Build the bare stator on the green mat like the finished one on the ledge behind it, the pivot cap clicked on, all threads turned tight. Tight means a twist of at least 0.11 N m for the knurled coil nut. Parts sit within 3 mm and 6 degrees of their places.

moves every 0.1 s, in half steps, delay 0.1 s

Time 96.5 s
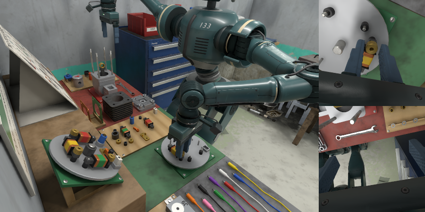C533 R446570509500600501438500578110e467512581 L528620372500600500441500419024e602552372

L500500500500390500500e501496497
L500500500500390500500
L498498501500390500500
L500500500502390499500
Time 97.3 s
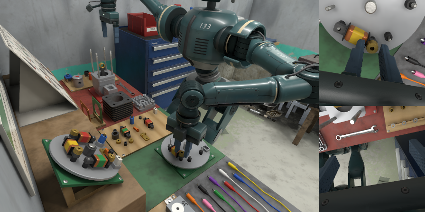C533 R446570509500600501438500578110e468512581 L528620372500600500591500459024e602552372

L500500500500390500500
L502500499500390500500e502498499
L500500500502390499500
L500500500502390499500
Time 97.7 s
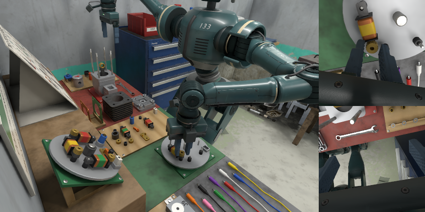C533 R446570509500600501438500578110e468512581 L528620372500600500592500540024e602552372

L500500500500390500500
L500500500500392500500e499494498
L500500500500400500500
L500500500500438500500
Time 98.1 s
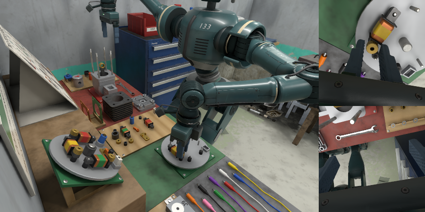C533 R446570509500600501438500578110e468512581 L528620372500600500543500590024e602552372

hold
hold
L500500500500500500500
hold
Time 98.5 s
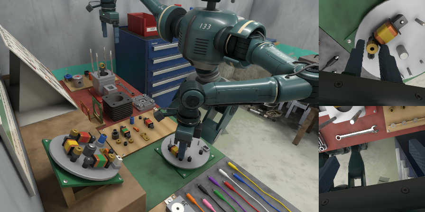C533 R446570509500600501438500578110e468512581 L528620372500600500526500596024e602552372

hold
L500500500500506500476
L500500500500518500500
L500500500500554500500
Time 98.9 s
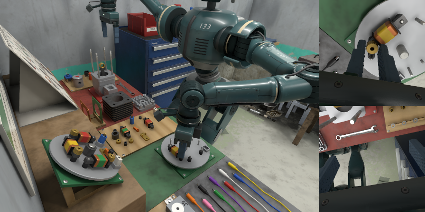C533 R446570509500600501438500578110e468512581 L528620372500600500532500595017e602552372

L500500500500590500500
L500500500500608500500
L500500500500610500500
L500500500498610501500e502496499
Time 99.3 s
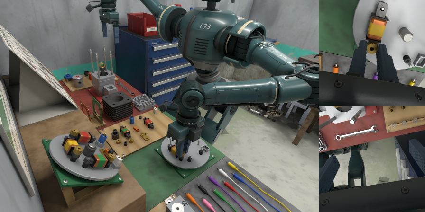C533 R446570509500600501438500578110e468512581 L528620372500600500583500556017e602552372

L500500500498610501500
L500500500500612500500
L500500500500612500500
L500500500500610500500e499494498
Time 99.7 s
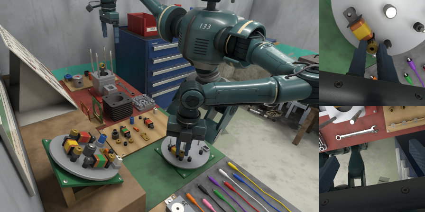C533 R446570509500600501438500578110e468512581 L528620372500600500594500466017e602552372

L500500500500610500500
L500500500500610500500
L500500500500610500500
L500500500498610501500
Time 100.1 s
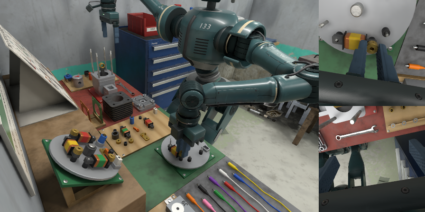C533 R446570509500600501438500578110e468512581 L528620372500600500538500408017e602552372

L500500500499610503500e502496499
L500500500500612500500
L500500500500610500500
L500498500500610500500
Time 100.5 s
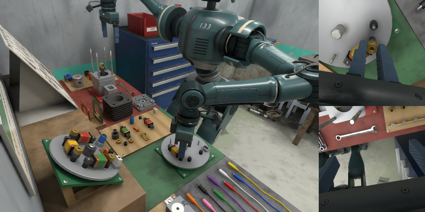C533 R446570509500600501438500578110e468512581 L528620372500600500466500406017e602551372

L500498500500610500500
L500498500500610500500e499494498
L500498500500610500500
L500498500498612501500
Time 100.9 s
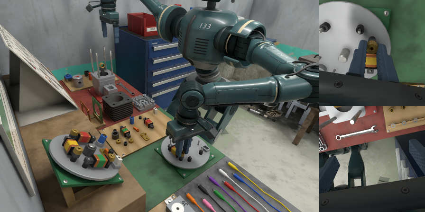C533 R446570509500600501438500578110e467512581 L528620372500600500404500471017e602551372

L500498500498612501500
L500498500500610500500e499496498
L500498500500610500500
L500498500500610500500
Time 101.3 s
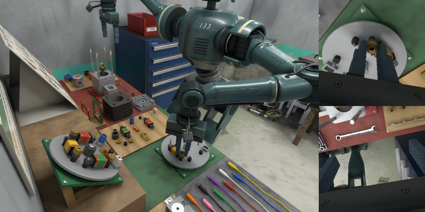C533 R446570509500600501438500578110e467512581 L528620372500600500415500552017e602551372

L500498500500610500500
L500498500500608500500e499496498
L500498500500598500500
L500498500500562500500
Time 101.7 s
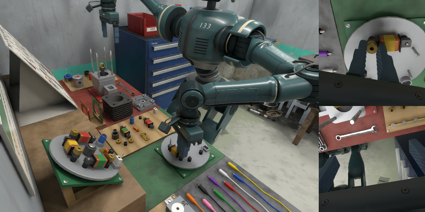C533 R446570509500600501438500578110e467512581 L528620372500600500469500595017e602551372

hold
hold
hold
hold
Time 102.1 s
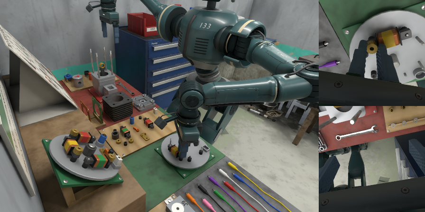C533 R446570509500600501438500578110e467512581 L528620372500600500487500599017e602551372

hold
L500496500
hold
hold
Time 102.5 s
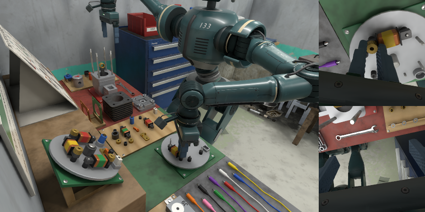C533 R446570509500600501438500578110e467512581 L528620372500600500487500599017e602551372

L500496500500494500510
L500496500500482500507
L500496500500446500500
L502500499500410500500
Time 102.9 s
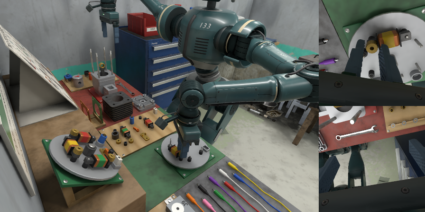C533 R446570509500600501438500578110e467512581 L528620372500600500467500595024e602551372

Re502500499 L502502499500394500500e502496499
L500502500500390500500
L498500501500388500500
L501500502502390499500
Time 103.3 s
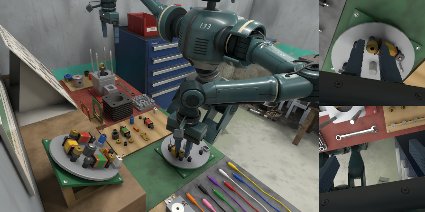C533 R446570509500600501438500578110e468512581 L528620372500600500414500550024e602551372

L500500500500390500500
L500500500500390500500e502498499
L500500500500390500500
L500500500500388500500
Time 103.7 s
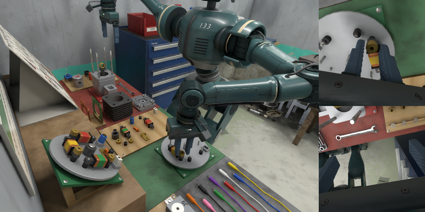C533 R446570509500600501438500578110e468512581 L528620372500600500408500460024e602551372

L500500500500388500500
L500500500500390500500e502498499
L502500499500390500500
L500500500500390500500
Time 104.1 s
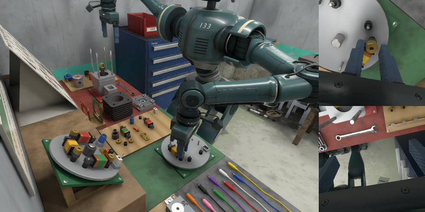C533 R446570509500600501438500578110e468512581 L528620372500600500459500409024e602552372

L500500500500390500500
L500500500500390500500e502496499
L500500500500390500500
L500500500500390500500
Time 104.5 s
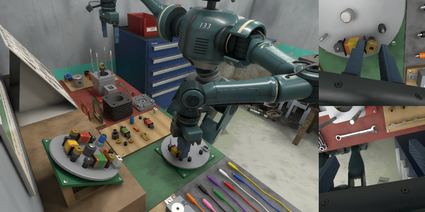C533 R446570509500600501438500578110e468512581 L528620372500600500540500408024e602552372

L500500500500390500500
L500500500500390500500
L500500500500390500500e501496497
L500500500500390500500
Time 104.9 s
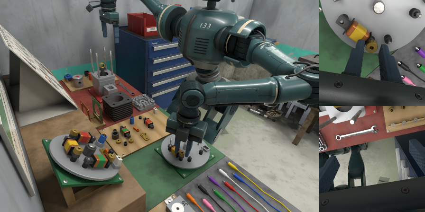C533 R446570509500600501438500578110e468512581 L528620372500600500595500468024e602552372

L500498500500390500500
L500500500502390499500
L500502500502390499500
L500500500500390500500e499494498
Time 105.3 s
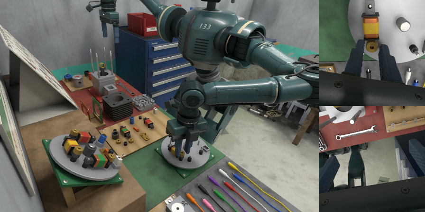C533 R446570509500600501438500578110e468512581 L528620372500600500581500558024e602553372

L500500500500392500500
L500500500500402500500
L500500500500440500500
L500500500500478500500
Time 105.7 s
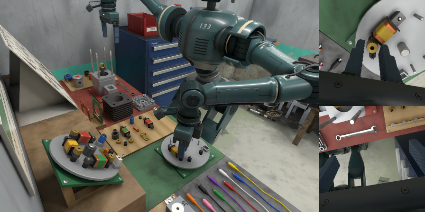C533 R446570509500600501438500578110e468512581 L528620372500600500528500596024e602552372

hold
hold
hold
hold
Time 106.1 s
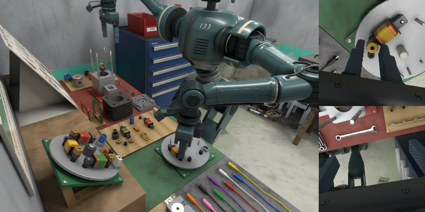C533 R446570509500600501438500578110e468512581 L528620372500600500526500596024e602552372

hold
L500502500
hold
hold
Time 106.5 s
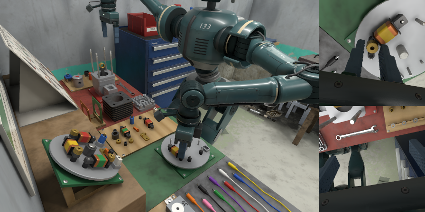C533 R446570509500600501438500578110e468512581 L528620372500600500526500596024e602552372

hold
L500500500500506500476
L500500500500518500500
L500500500500554500500
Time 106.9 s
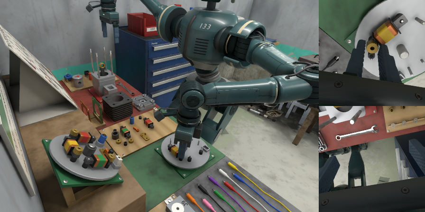C533 R446570509500600501438500578110e468512581 L528620372500600500532500595017e602552372

L500500500500590500500
L500500500500606500500
L500500500500610500500e499492498
L500500500498612501500
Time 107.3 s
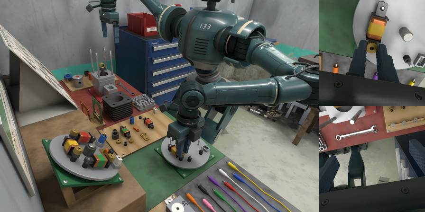C533 R446570509500600501438500578110e468512581 L528620372500600500588500547017e602552372

L500500500498612501500
L500500500500610500500
L500500500500610500500
L500500500500610500500
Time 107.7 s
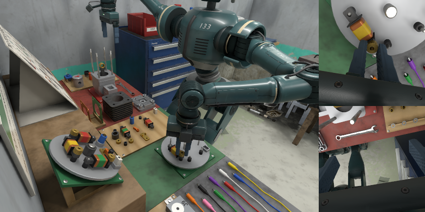C533 R446570509500600501438500578110e468512581 L528620372500600500597500476017e602552372

L500500500500610500500e502494499
L502500499500610500500
L502500499500610500500
L502500499500610500500
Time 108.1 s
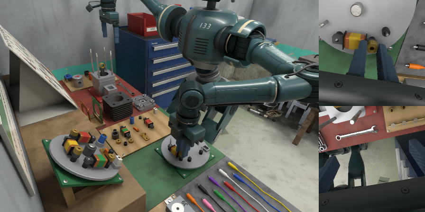C533 R446570509500600501438500578110e468512581 L528620372500600500538500408017e602552372

L502500499500610500500
L502498499500610500500e502494499
L502498499500612500500
L502498499500612500500
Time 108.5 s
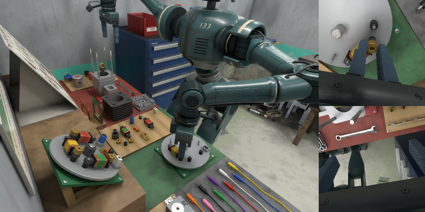C533 R446570509500600501438500578110e468512581 L528620372500600500456500410017e602551372

L502498499500610500500
L502498499498610501500e502496499
L501498497498610501500
L501498497500610500500
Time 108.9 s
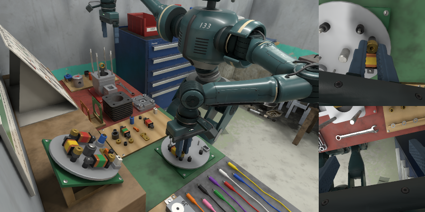C533 R446570509500600501438500578110e468512581 L528620372500600500407500462017e602551372

L501498497500610500500
L501498497498610501500e499496498
L501498497498610501500
L499498498498610501500
